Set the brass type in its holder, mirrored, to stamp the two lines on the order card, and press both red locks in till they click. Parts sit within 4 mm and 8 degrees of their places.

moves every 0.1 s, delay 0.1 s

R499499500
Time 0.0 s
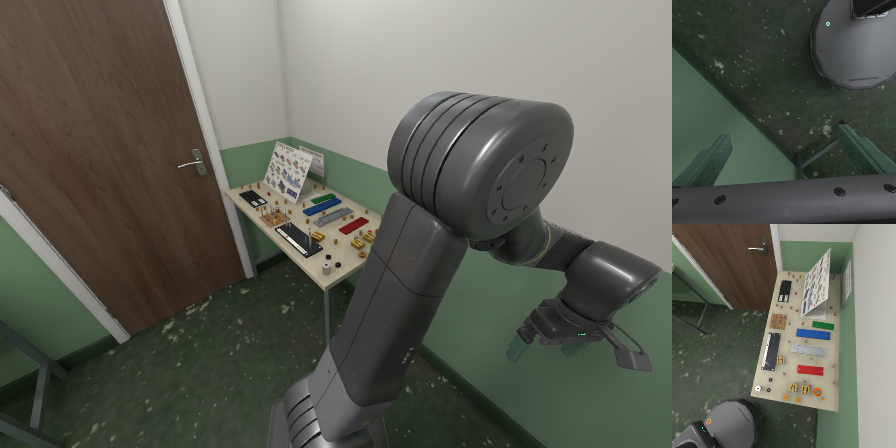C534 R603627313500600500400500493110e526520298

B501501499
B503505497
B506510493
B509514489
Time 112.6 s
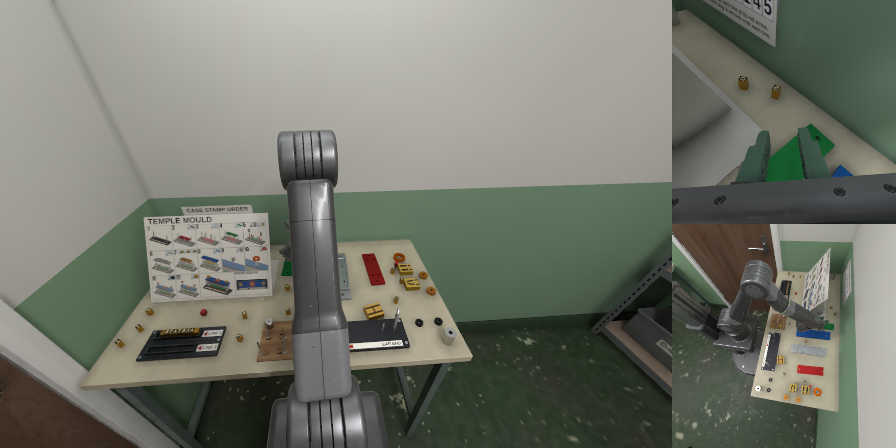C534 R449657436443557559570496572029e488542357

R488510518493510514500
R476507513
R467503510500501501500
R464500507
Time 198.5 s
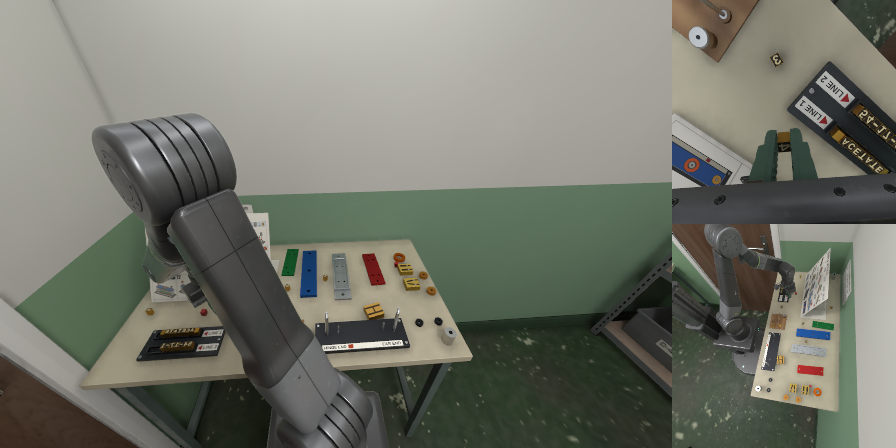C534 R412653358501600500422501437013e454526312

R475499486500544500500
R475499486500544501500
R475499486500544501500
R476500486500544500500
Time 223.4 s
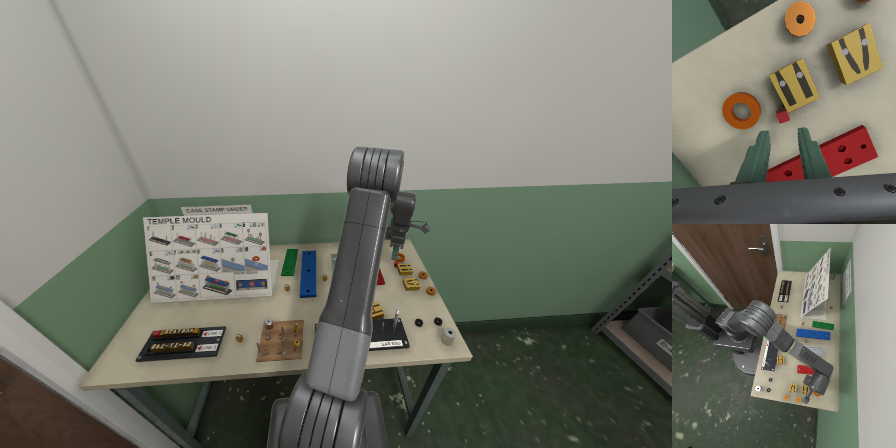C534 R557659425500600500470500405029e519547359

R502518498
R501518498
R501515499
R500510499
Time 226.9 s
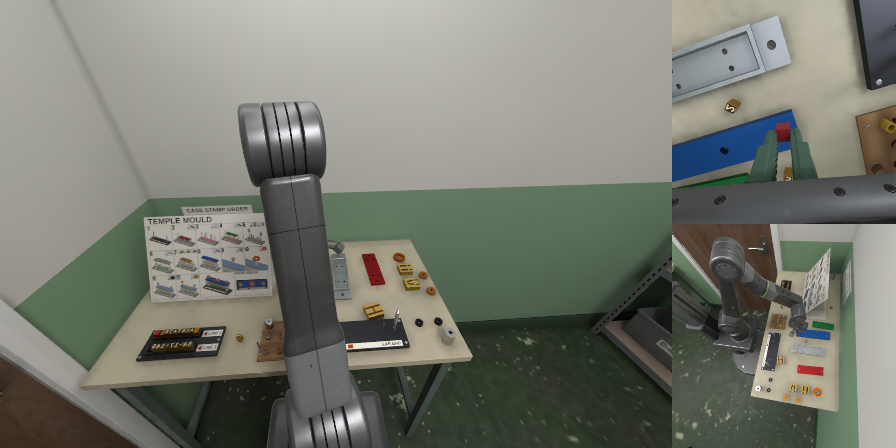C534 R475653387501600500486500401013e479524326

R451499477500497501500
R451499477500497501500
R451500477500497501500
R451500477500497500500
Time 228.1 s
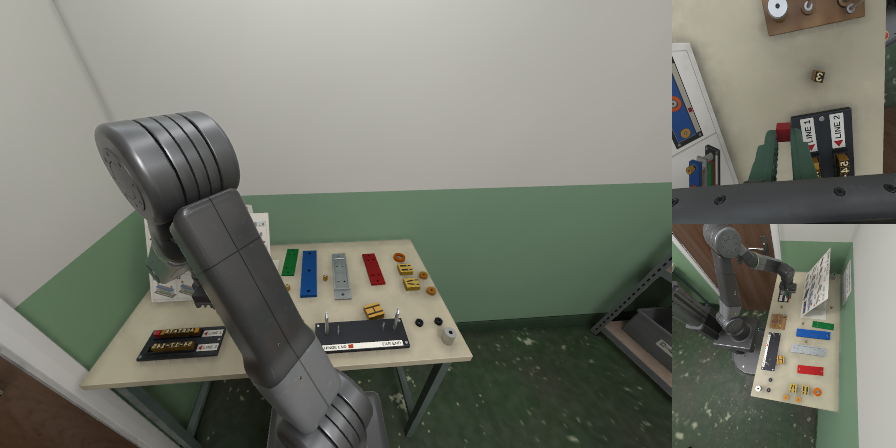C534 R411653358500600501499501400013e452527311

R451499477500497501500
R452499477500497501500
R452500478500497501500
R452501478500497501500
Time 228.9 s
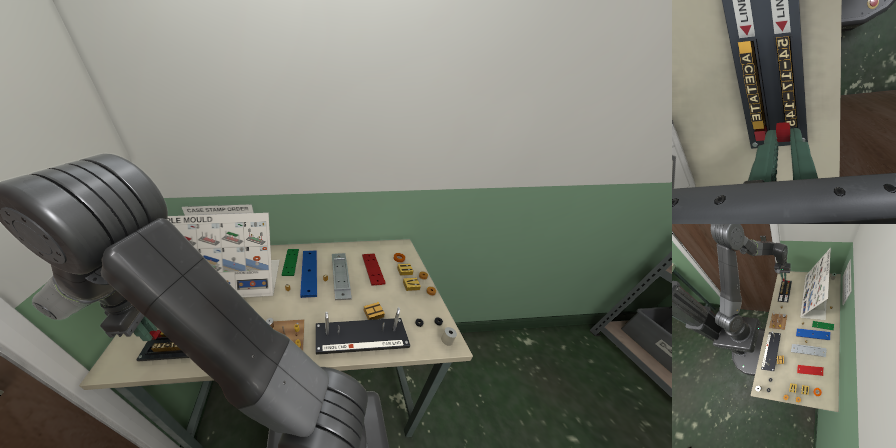C534 R371656339501600500507500400013e431537304

R497507498
hold
R501500500
hold
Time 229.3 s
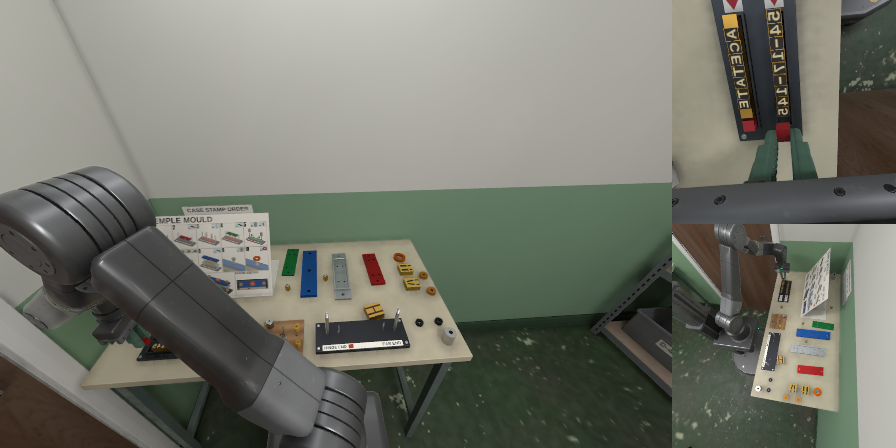C534 R369658339500600500507500400013e430538304

hold
hold
R502499500
R503499501
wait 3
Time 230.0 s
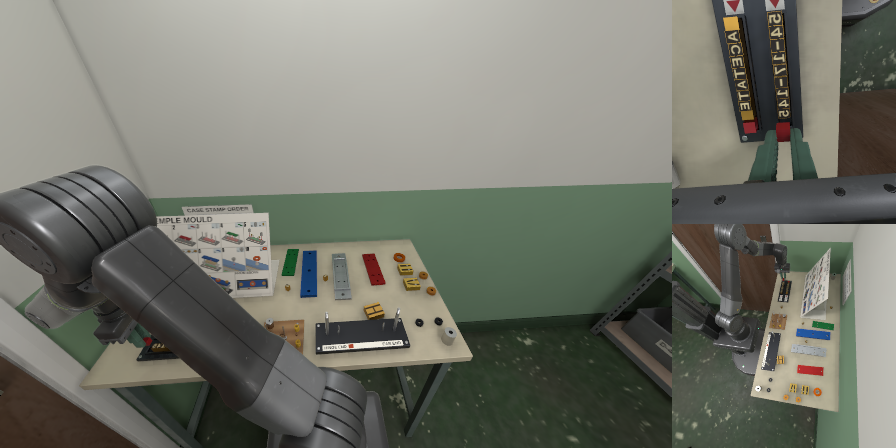C534 R370658339500600500507500400013e430538304

R500506499
R499512498
R499513498
R500509499
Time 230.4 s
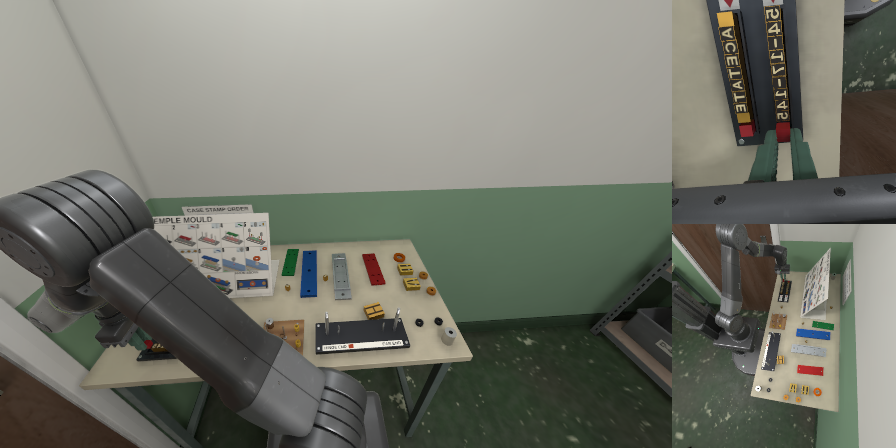C534 R369662338500600500507500400013e428540304

R501507500500499500500
R501507500
R501507500
R501506500
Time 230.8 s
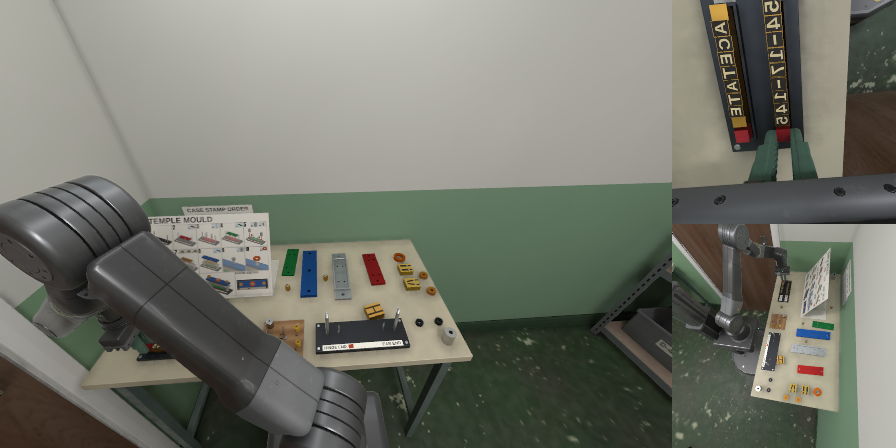C534 R369666338500600500508500400013e426542305

hold
hold
R502504500
R502506500
R502508500
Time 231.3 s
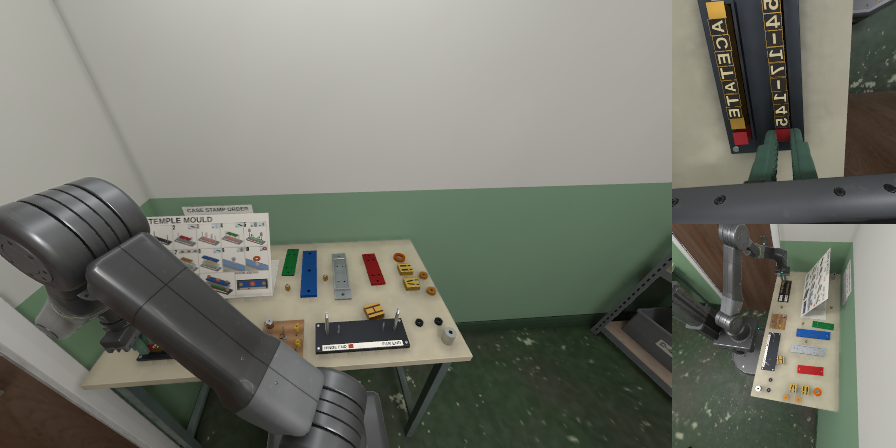C534 R369666338500600500508500400013e426542305

R502508500
R502509500
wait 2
R502506500
R502503500
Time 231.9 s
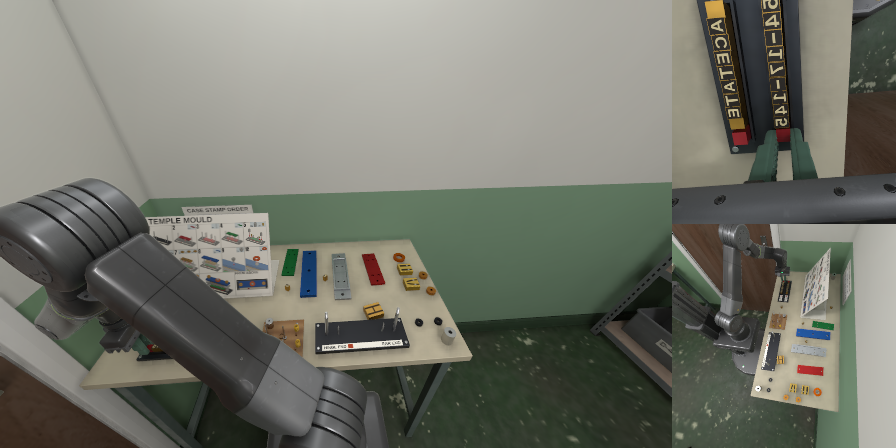C534 R369666339500600500508500400013e425542305

R502501500
R502498500
hold
hold
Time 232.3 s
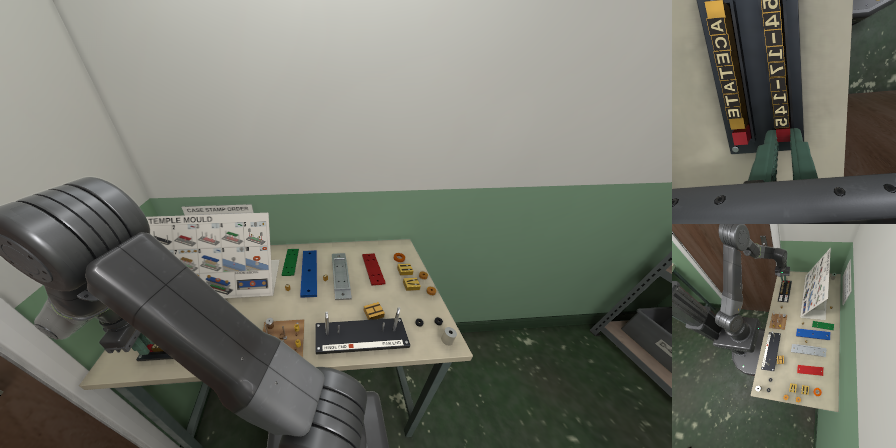C534 R369666338500600500508500400013e426542305

R502498500500500500516
hold
hold
R501498500
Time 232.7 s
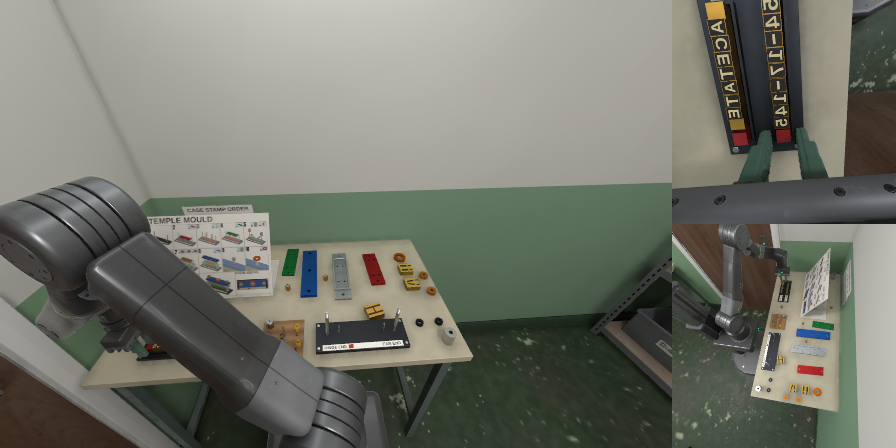C534 R369666338500600500508500400029e426542305

R501494500
R501486500
R504475498
R510466494
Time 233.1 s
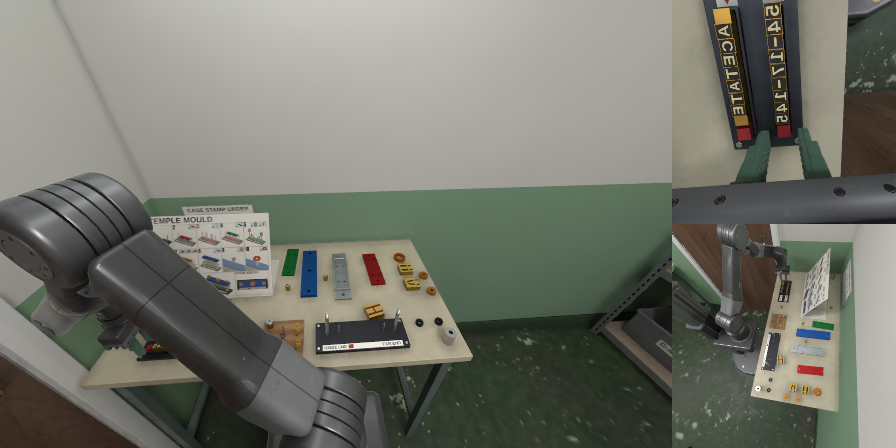C534 R370660338500600500508500400029e430539304

R517463490
R523468488
R521477489
R516485492
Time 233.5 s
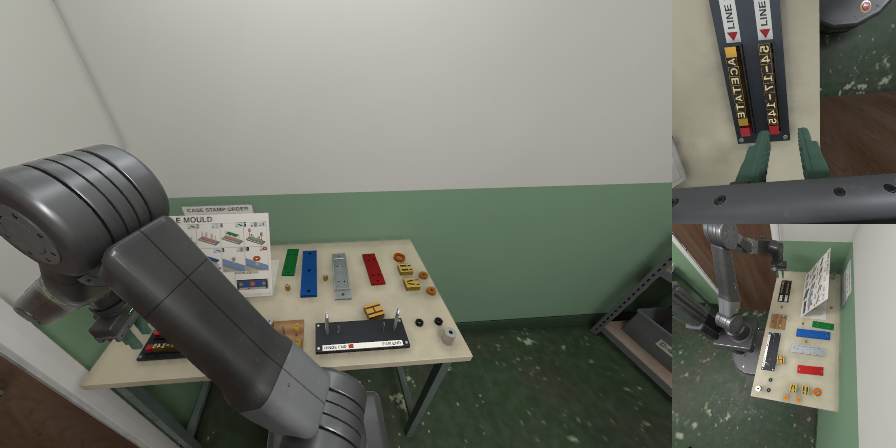C534 R378647334500600500508500400029e441530300

R510491495
hold
hold
hold
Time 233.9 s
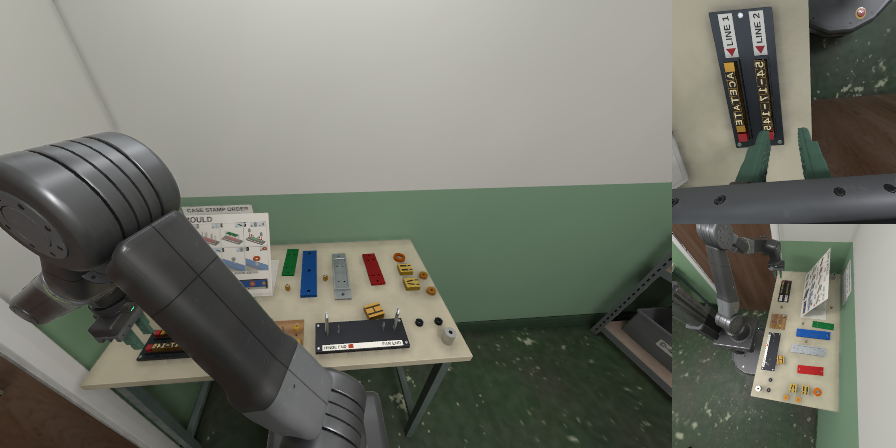C534 R380645332500600500508500400029e444528299

hold
hold
hold
hold
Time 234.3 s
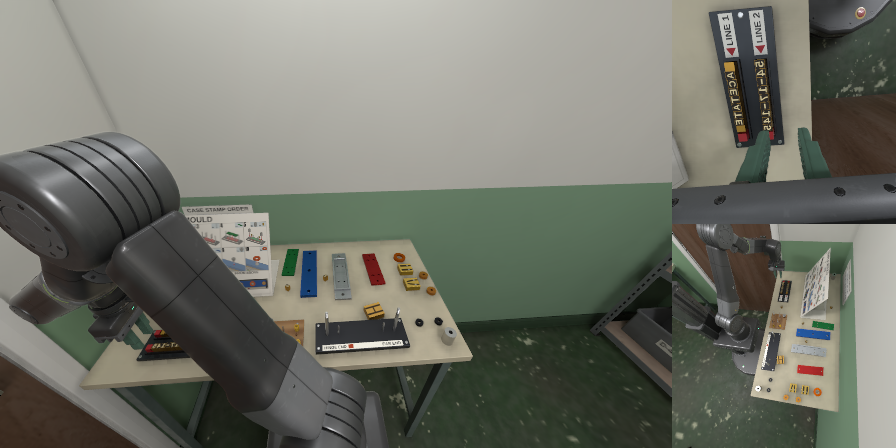C534 R380645332500600500508500400029e444528299

hold
hold
hold
hold
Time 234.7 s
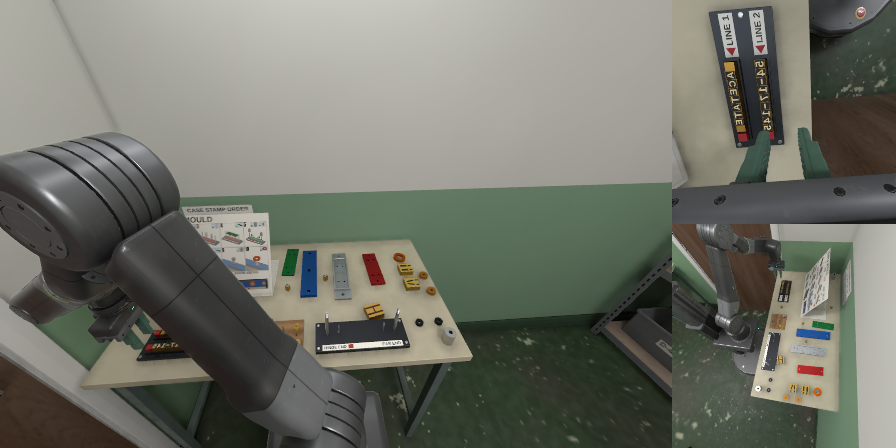C534 R380645332500600500508500400029e444528299

done
